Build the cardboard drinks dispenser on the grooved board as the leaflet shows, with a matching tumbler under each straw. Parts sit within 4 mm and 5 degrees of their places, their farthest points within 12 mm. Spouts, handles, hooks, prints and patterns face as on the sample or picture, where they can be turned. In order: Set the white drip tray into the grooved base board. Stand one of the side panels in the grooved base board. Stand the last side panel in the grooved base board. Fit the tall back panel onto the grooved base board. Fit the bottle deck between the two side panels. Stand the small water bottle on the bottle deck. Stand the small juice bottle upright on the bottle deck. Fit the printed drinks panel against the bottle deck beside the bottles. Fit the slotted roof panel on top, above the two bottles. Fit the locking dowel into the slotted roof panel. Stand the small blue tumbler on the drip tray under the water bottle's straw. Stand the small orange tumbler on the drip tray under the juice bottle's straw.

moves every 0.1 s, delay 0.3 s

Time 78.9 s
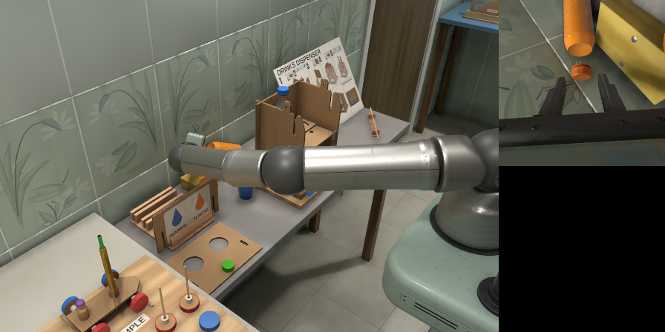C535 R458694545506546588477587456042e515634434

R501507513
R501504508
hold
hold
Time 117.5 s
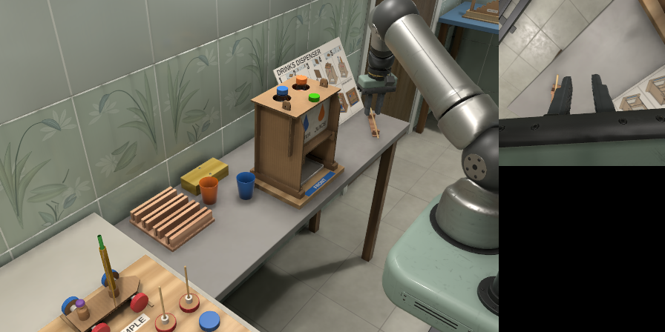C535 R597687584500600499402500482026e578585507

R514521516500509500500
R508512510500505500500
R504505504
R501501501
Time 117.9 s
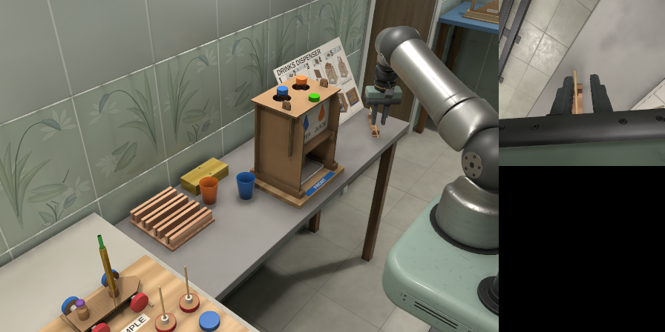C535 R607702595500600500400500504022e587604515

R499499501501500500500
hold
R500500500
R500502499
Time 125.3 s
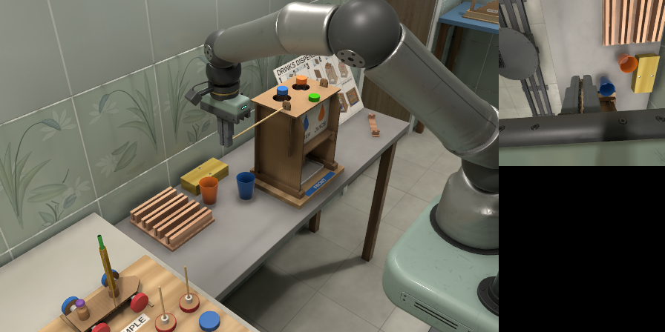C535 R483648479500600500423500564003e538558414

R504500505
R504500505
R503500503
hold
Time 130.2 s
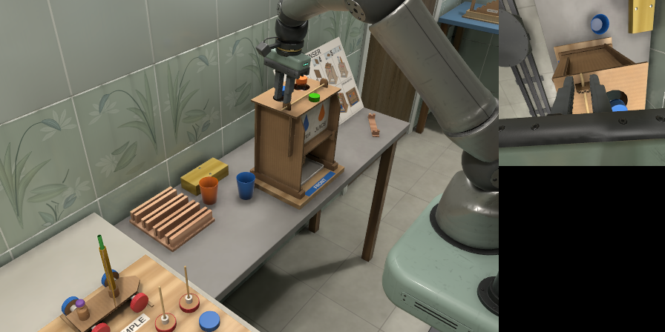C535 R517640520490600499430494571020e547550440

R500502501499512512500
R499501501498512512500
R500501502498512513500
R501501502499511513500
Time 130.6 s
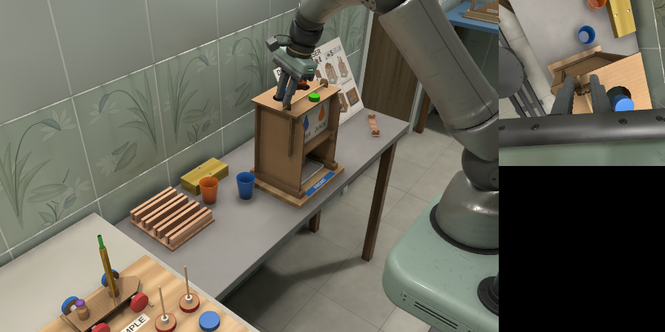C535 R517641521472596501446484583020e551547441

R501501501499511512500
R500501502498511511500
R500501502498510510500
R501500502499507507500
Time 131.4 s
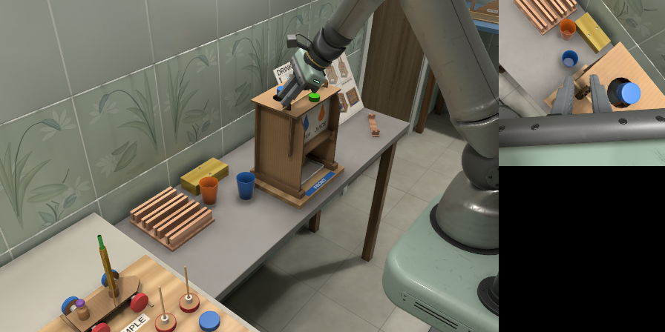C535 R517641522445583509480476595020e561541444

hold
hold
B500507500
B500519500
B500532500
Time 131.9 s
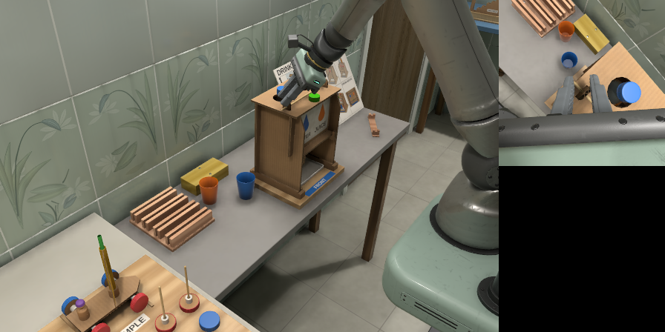C535 R517641522444582510482476595020e562540444

B499544500
B499553499
B500558499
R499501500 B500561500
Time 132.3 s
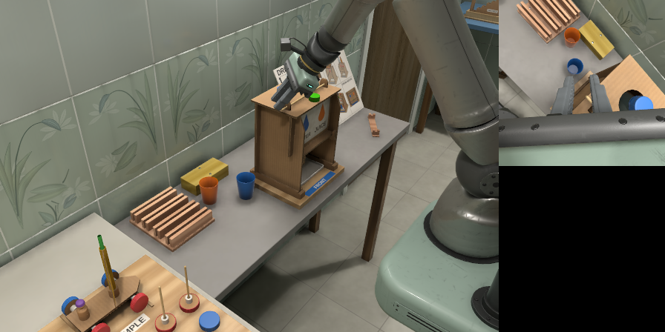C535 R511641515444582510482476595020e557540438

B499561500
B499558500
B500551500
B500542500
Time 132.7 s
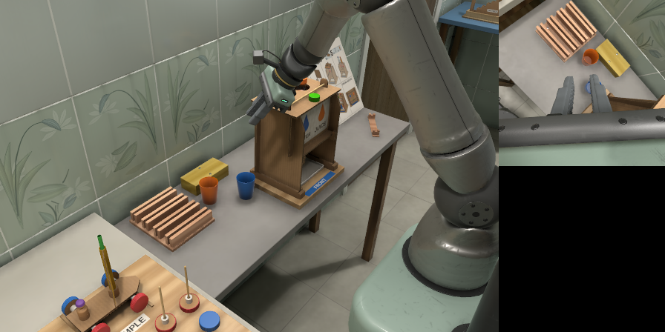C535 R495642495444582510482476595020e541540420

B499531499
B499519499
hold
hold
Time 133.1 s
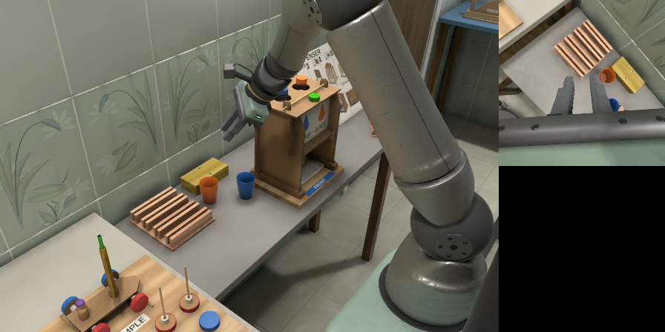C535 R481642479444582510482476595020e526540402

hold
hold
hold
hold
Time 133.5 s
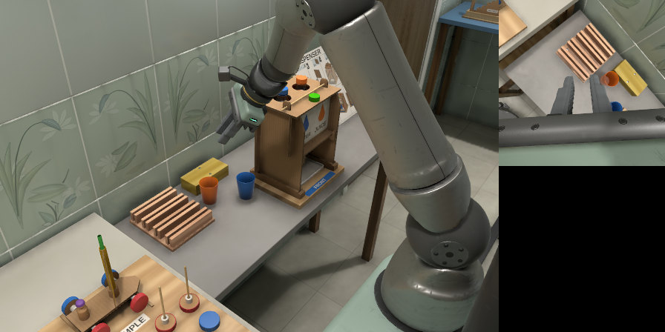C535 R479642477444582510482476595020e523540398

R503510506500503503500
R507521513499507507500
R510531519498510511500
R512536523498512513500
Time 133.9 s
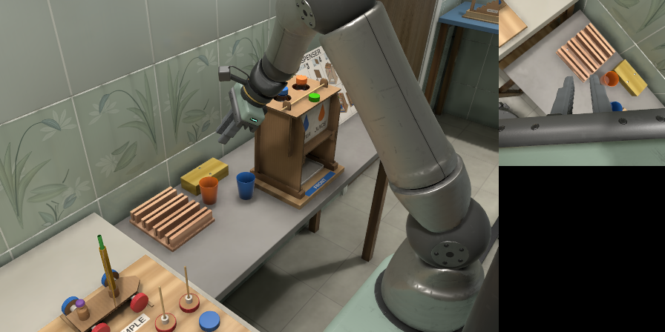C535 R479642477444582510482476595020e523540398

R513538524499513513500e484529538
R513538525499513513500e484533539
R513538524498513514500e487537541
R514538525498513514500
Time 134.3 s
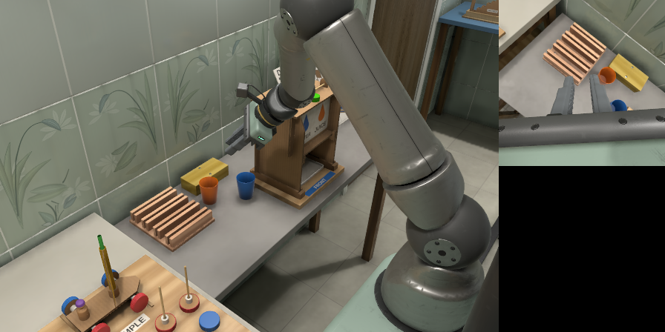C535 R483654484435574517499477597020e519547410

R514538525499513514500
R514538525499513513503
R514538525498513513500
R514537525498513514512e506546536
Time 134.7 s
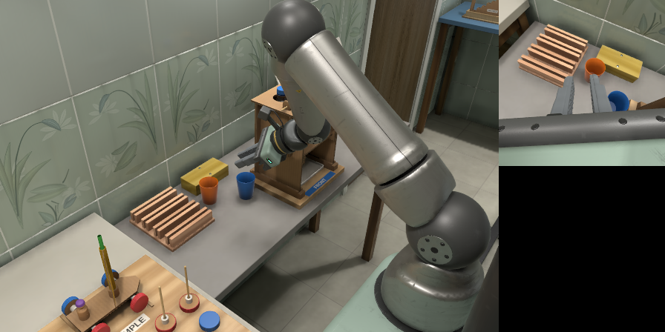C535 R490673497425558531525483595020e514563428

R515536525499513513500e508545532
R514533524499512512540e511542528
R511523521499509509540
R508513516499506506511
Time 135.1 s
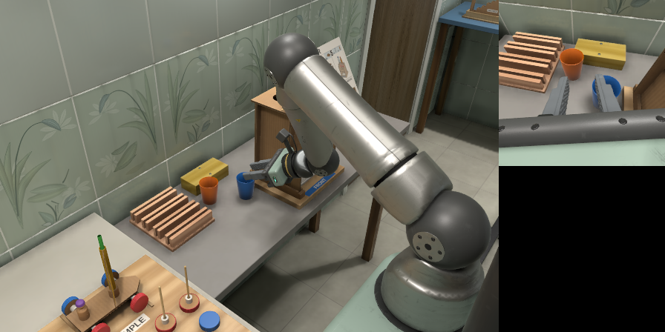C535 R496689508422543545546492588034e515582445

R504505509
hold
hold
hold
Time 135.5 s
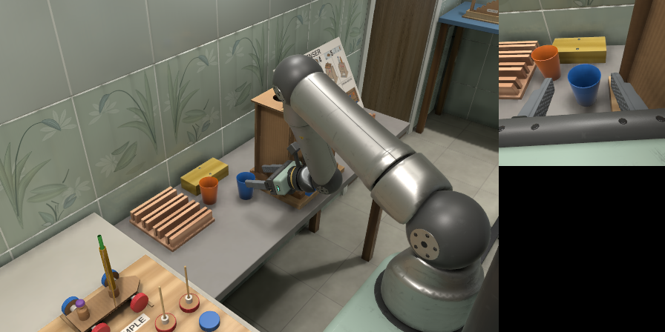C535 R500698516423534553557500582076e520596455

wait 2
R493507504
R487514509
R485517511
R486516510
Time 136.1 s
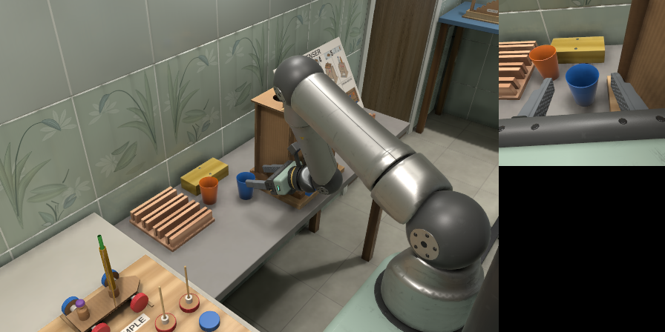C535 R500698516423535553557500582076e520596455

R487515509
R488512508e495515500
R493507504
hold
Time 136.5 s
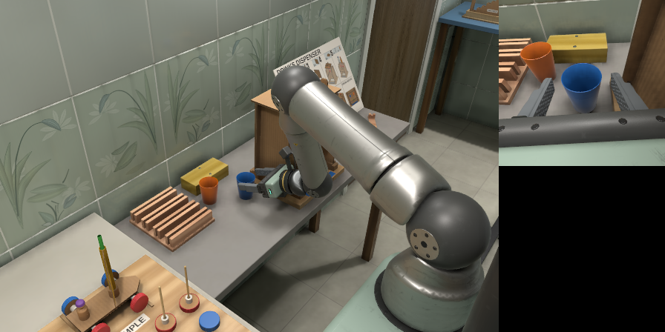C535 R494705521423534553557500582076e519603456

hold
R500500500500500501474
hold
R500500500500500500500
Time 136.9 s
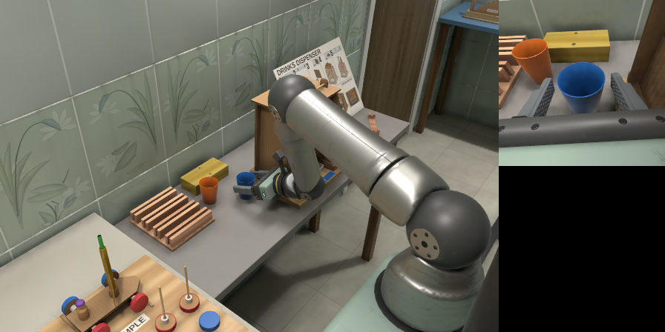C535 R491708523423535553557500582076e518607456

R500500500
hold
hold
R500487500
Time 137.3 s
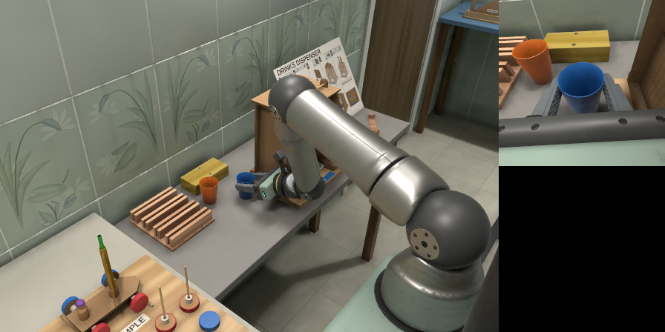C535 R491708523423534553557500582052e518607456

R502474499
R507475494
R514484487
R524489478500499500500e503487498
R534490471e506489500
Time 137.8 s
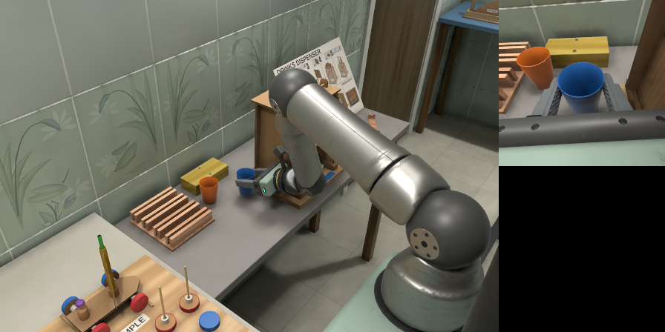C535 R491704523423534553557500582052e518602456

R541491470500498500500e511491504
R547492473500497500500e517496509
R550494478500497500500e520501512
R552496484500497500500e524506515
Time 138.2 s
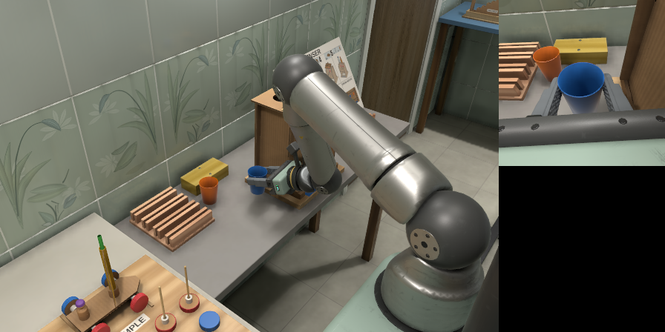C535 R499697515422534553556500583052e520595455

R550499495500496500500e527511517
R548502506500496500500e528515517
R542505520500496501500e528517516
R536508530500497501500e528520515
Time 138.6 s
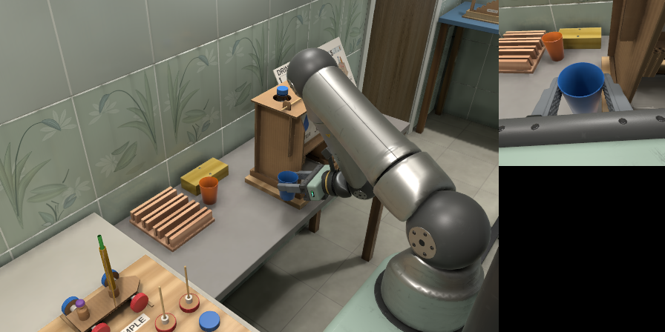C535 R520694504421535550554500584052e528594459

R528508530500498500500e525518512
R520506524e518513508
R511503513500499500500
hold
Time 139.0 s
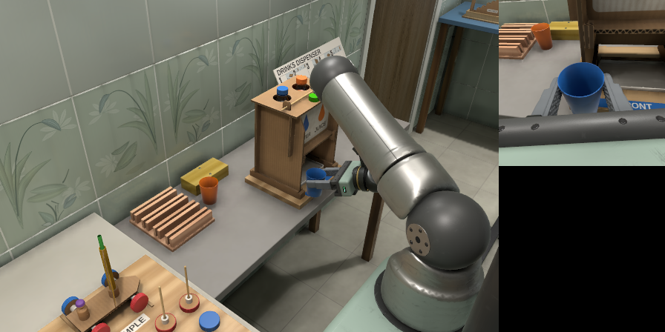C535 R540695510418534546549500587052e541602467

R500500500
hold
hold
hold
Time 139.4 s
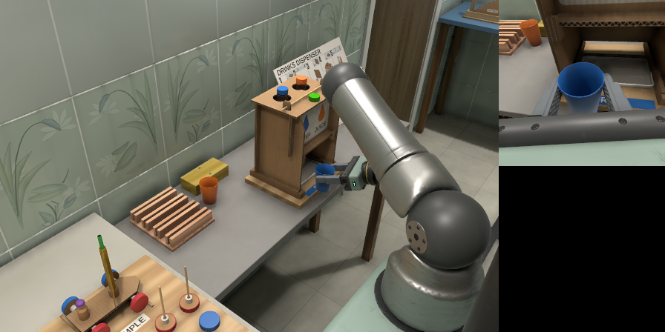C535 R547698518417534544546500589052e546606469

R492501507500501500500
R485502513
R480501516
R481501517e492502498
R480501517e491504498
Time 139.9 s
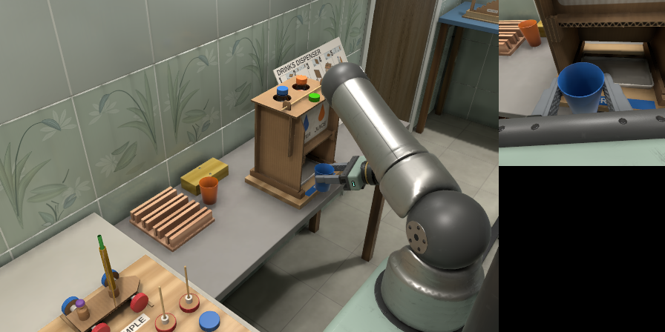C535 R546698519417534544547500588052e546606469

R479501517e491504498
R479500518
R480501517
R482503515
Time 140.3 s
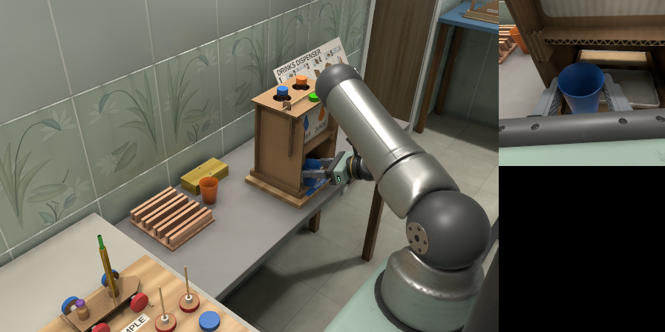C535 R537698526417534544547500588052e542606468

R485504512
R491507507
R497509503
R501507501
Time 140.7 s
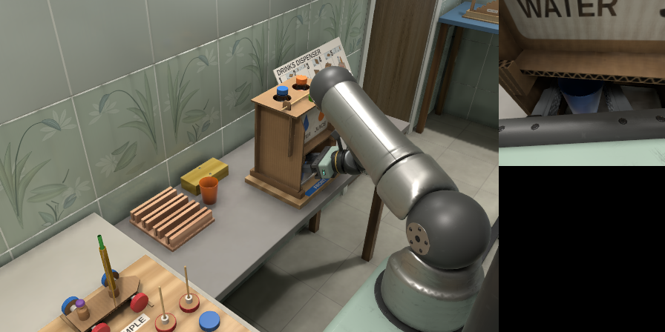C535 R528699534417534544547500588052e540607467

hold
hold
hold
R500500500500500500507
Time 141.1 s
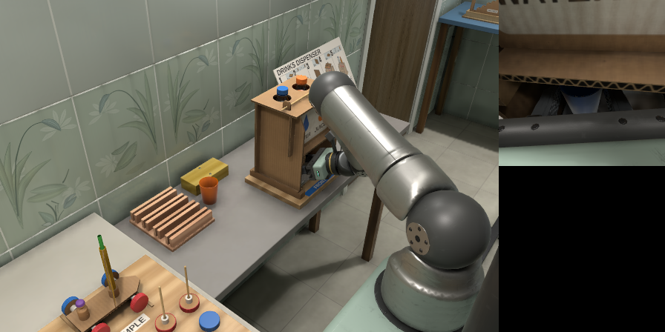C535 R526702536417534544547500588052e540610468

hold
hold
hold
hold
hold
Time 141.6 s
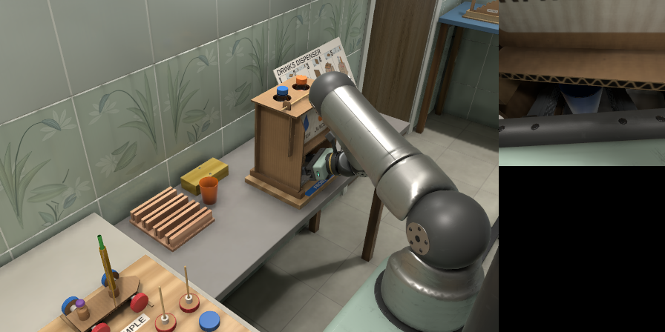C535 R526702536417534545547500588059e540610468

R511496494e501498500
R522491488e505494501
R528490483e509492502
R530493479e511495503
R531497476e512496503
R528499475e511499503
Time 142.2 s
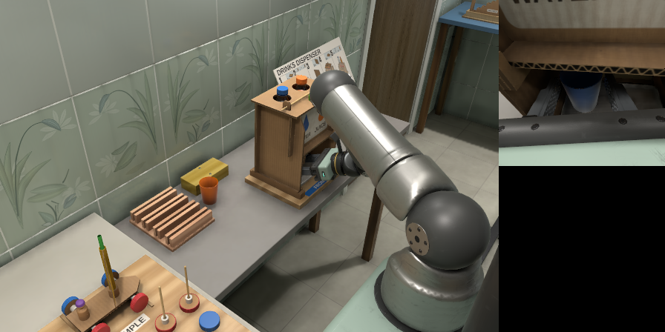C535 R529701534417534545547500588059e541609468

R517500475e504499501
R502500476499499500500e498497499
R485499472e487493495
R474499467500499500500e477491491
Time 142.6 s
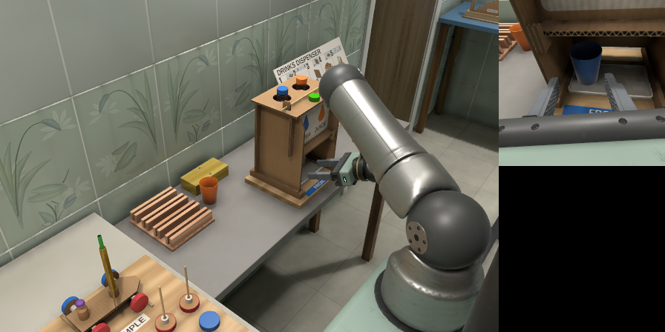C535 R542698524417534545548500588059e545607469

R467499466e474491489
R465500468500499500503e476491489
R464500479e478492489
R462500491500499500503e478492488
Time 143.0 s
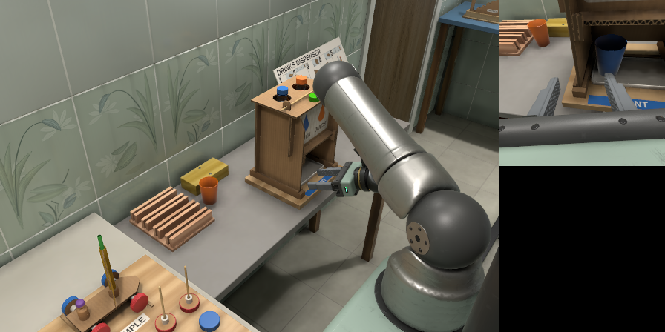C535 R539698510417534544547501588059e540604467

R456501502e478493487
R451501509500499500503e477493486
R448500512e479493486
R448500512500500500504e480494486
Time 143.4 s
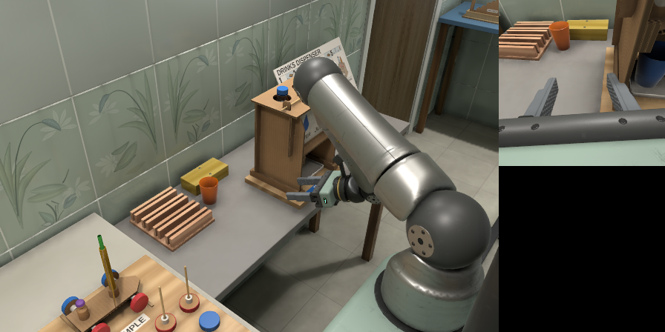C535 R523698501416534543546500589065e529600461

R449500512e480497486
R449500513500500500503e482498487
R450500512e483501488
R455500510
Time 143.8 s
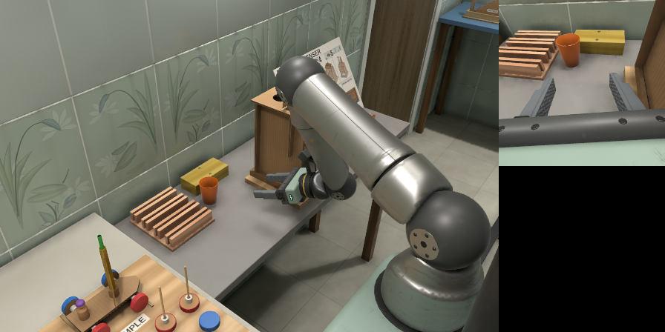C535 R504698505416534542545500589072e520597455

R466501507
R479500505
R491500503
R497500501
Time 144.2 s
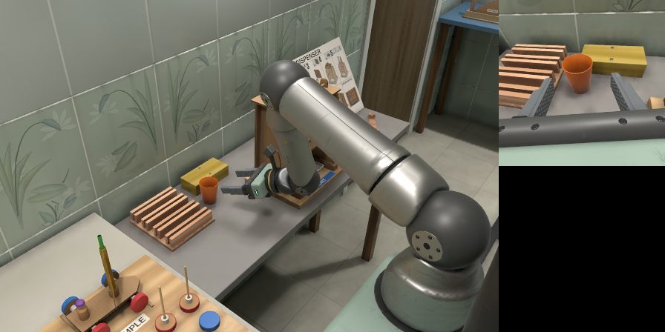C535 R479699510416534542545501589075e513597450

hold
hold
R494507503
R487513506
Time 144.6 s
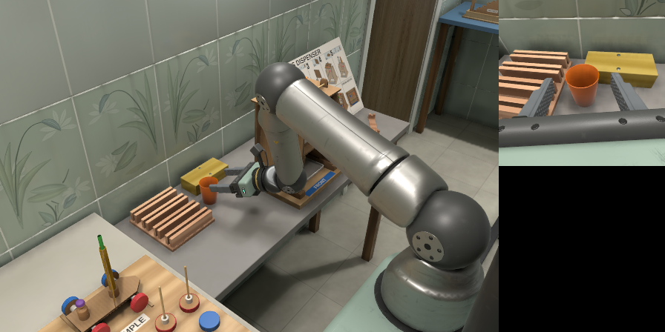C535 R474699512416534542545500589075e511597449

R483517508
R483516508
R485515508
R488512506
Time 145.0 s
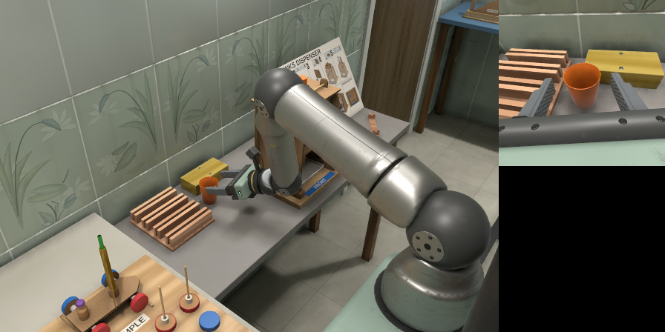C535 R471702513416534542545500589075e511600450

R494507503
R498502501
hold
R500500500500500500475
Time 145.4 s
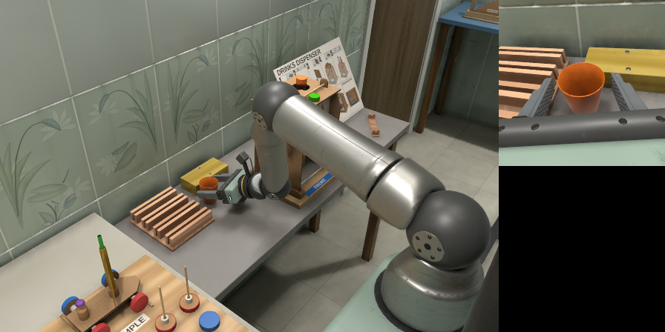C535 R464708517416534542545500589075e510608450

Re497502498
R500500500
hold
hold
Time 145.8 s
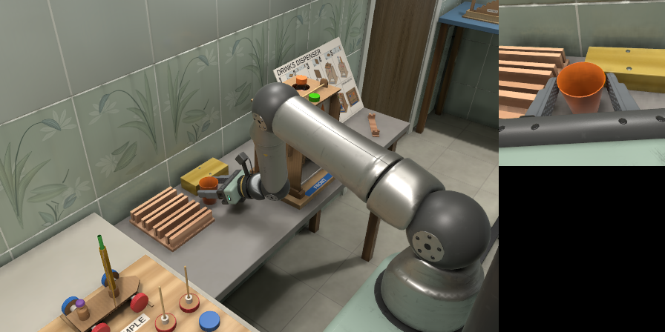C535 R464709517416534542545501589053e510608450

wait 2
R500487500
R501475500
R507477498
R515487497500501500500
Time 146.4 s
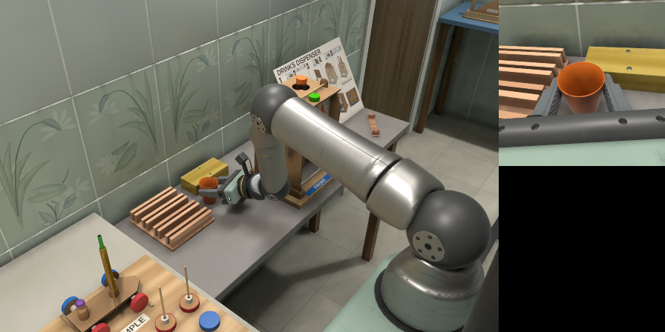C535 R464709517416534542545500589052e509609450

R529492494500503500500e504489500
R541495491500504500500
R548496489500505500500
R550497489500505500500
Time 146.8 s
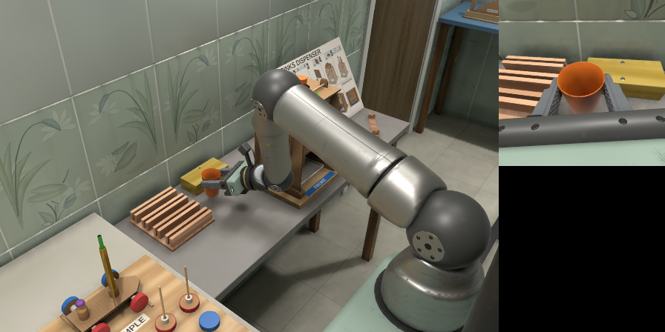C535 R467700516416534543546500589052e510600449

R550496489500505500500e513494508
R551497489500505500500e513496508
R551496489500505500500e515496509
R551496489500505500500e518498511
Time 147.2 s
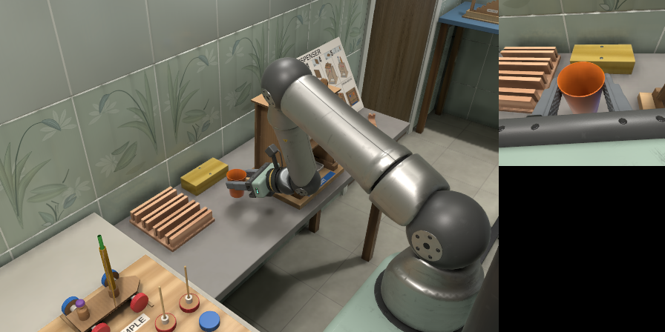C535 R487698512420534549552500585052e515595451

R551496490500505500500e519500512
R551497491500506500500e519503512
R551498498500506500500
R550499507500506500500
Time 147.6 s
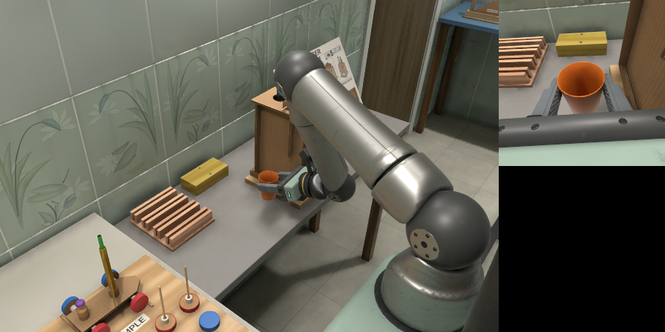C535 R510696507424534555559500581052e522594455

R547501519500507500500e526508514
R542503529500507500500e523509512
R538503536500507500500e523510511
R536504540500507500500e522509510
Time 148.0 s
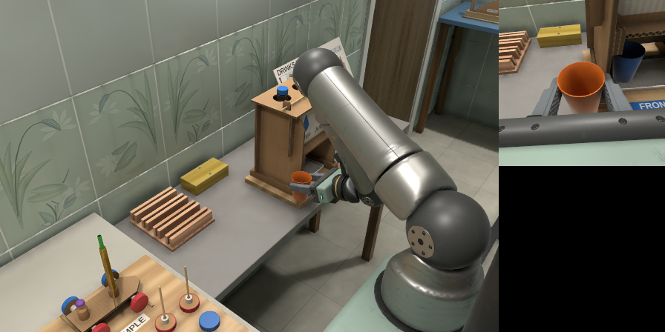C535 R532695506430534562566500575052e532595461

R534504540500507500500e520510509
R532504538500506500500
R525503530500505500500
R518502521500504500500
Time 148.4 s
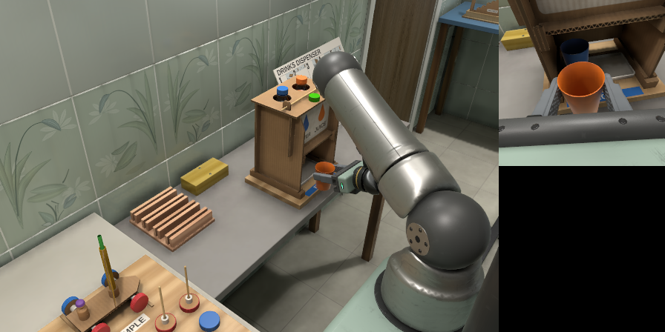C535 R547696519435534568573500569052e542599466

R508501510
R502500503
R500500500500501499500
hold
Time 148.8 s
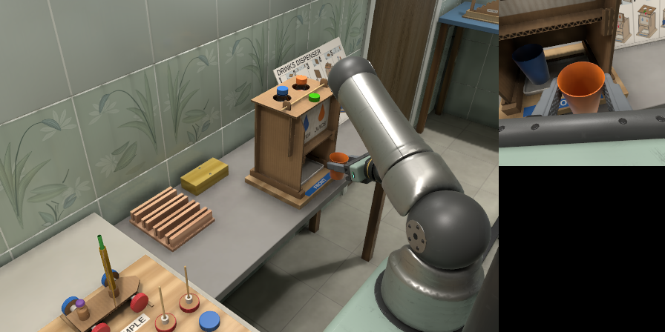C535 R561698534441534573578500562052e550603469

hold
R492500506
R484501513e490502498
R480502516e489503498
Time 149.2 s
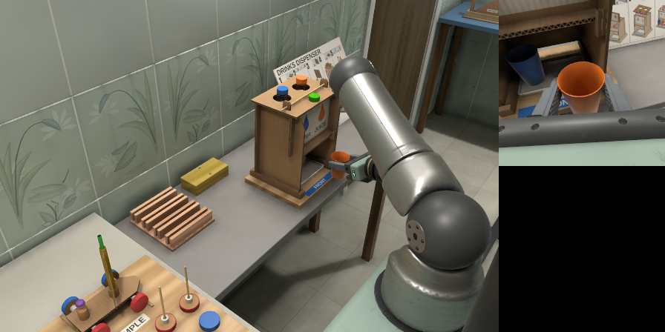C535 R561698535442535574579500561052e550603469

R480501517e491502498
R480501517e492501498
R479501517499500500500e491503498
R479501518
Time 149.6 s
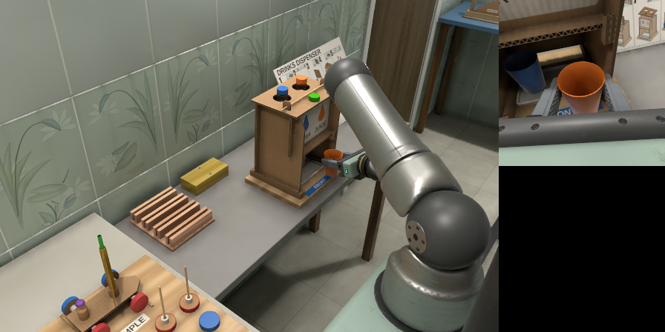C535 R557698539442535574579500562052e547603469

R480501518
R481502515
R485504512
R491507507
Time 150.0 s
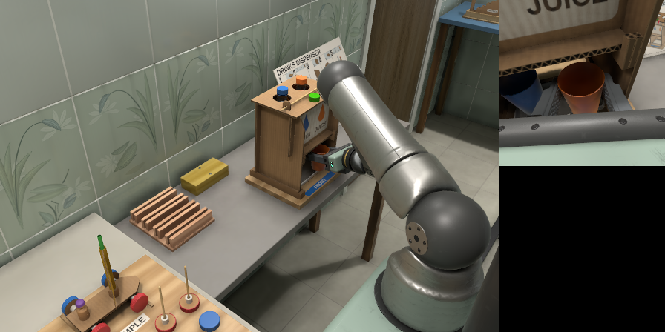C535 R548699546442535574579500562052e543604468

R497510503
R500507500
hold
R500500500
